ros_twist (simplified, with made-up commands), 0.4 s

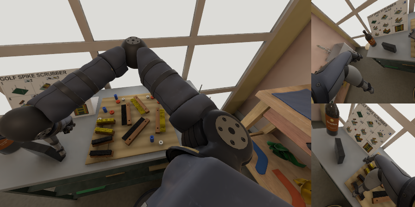R 493 1 226, 2 13 -99, 95 -32 -2, 96, tips 15 -12 123, 23 106 124, 6 106 125, -10 40 66, -21 39 59. L 401 304 461, 0 0 -100, -100 0 0, 96, tips 15 12 123, 21 -106 124, 4 -106 125, -13 -107 122, -28 -104 102. Base. Head -52 44. Camera 100 -65 603, 44 -57 -70, -79 -61 0

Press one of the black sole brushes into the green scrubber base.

right_twist: {linear: {x: -0.068, y: -0.081, z: -0.017}, angular: {x: -0.14, y: 0.13, z: -0.77}}
right_gripper: {position: 0.096}
right_thumb: {thumb_x: 0.000, thumb_y: 0.000, thumb_z: 0.000}
right_index: {index_x: 0.000, index_y: 0.000, index_z: 0.000}
right_middle: {middle_x: 0.000, middle_y: 0.000, middle_z: 0.000}
right_ring: {ring_x: 0.000, ring_y: 0.000, ring_z: 0.000}
right_little: {little_x: 0.000, little_y: 0.000, little_z: 0.000}
left_twist: {linear: {x: 0.000, y: 0.000, z: 0.000}, angular: {x: 0.00, y: 0.00, z: 0.00}}
left_gripper: {position: 0.096}
left_thumb: {thumb_x: 0.000, thumb_y: 0.000, thumb_z: 0.000}
left_index: {index_x: 0.000, index_y: 0.000, index_z: 0.000}
left_middle: {middle_x: 0.000, middle_y: 0.000, middle_z: 0.000}
left_ring: {ring_x: 0.000, ring_y: 0.000, ring_z: 0.000}
left_little: {little_x: 0.000, little_y: 0.000, little_z: 0.000}
cmd_vel: {linear: {x: 0.000, y: 0.000}, angular: {z: 0.000}}
head: {pan: 0.00, tilt: 0.00}
